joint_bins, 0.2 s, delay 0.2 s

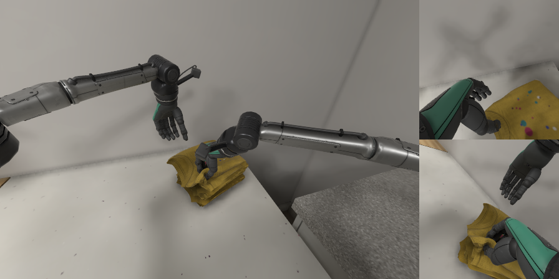R joints 102 40 -92 107 72 -55 39, 524 -7 920, -3 6 -100, 81 59 1, 4, tips 16 42 122, 21 60 125, 4 61 124, -12 59 122, -27 61 109. L joints 113 21 -95 65 86 -86 84, 641 81 992, -20 -31 -93, -75 -56 35, 59, tips 15 -10 125, 21 -84 126, 4 -84 126, -12 -85 122, -27 -87 109. Torso joints 201. Base. Head -2 22. Camera 173 -3 1270, 85 -3 -53, -3 -100 1

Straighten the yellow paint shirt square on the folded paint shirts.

128 128 128 128 128 128 128 0 128 129 128 128 126 127 128 126 128 128 126 128 128 127 128 128 128 128 128 128 128 128 157 128 128 128 128 128 128 128 128 128 128 128 128 128 128 128 128 128 128 128 128 128
